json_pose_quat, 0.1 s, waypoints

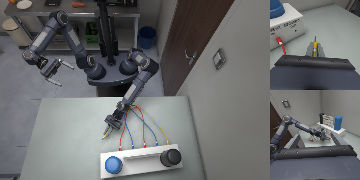R 344 -265 389, 57 80 -18, 80 -59 -8, 110. L 631 -108 63, 58 -62 -53, -73 -68 0, 13. Base. Camera 881 -1 1130, -45 12 -88, 19 98 4
{"right": {"position": [0.344, -0.265, 0.389], "rotation": [0.315, -0.698, -0.322, -0.557], "gripper": 0.110}, "left": {"position": [0.631, -0.108, 0.063], "rotation": [0.194, 0.801, -0.347, 0.447], "gripper": 0.013}, "base": [0.000, 0.000, 0.000]}

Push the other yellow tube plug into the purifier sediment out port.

{"right": {"rotation": [0.314, -0.698, -0.322, -0.557]}, "left": {"position": [0.633, -0.107, 0.069], "rotation": [0.177, 0.813, -0.310, 0.461], "gripper": 0.000}, "base": [0.000, 0.000, 0.001]}
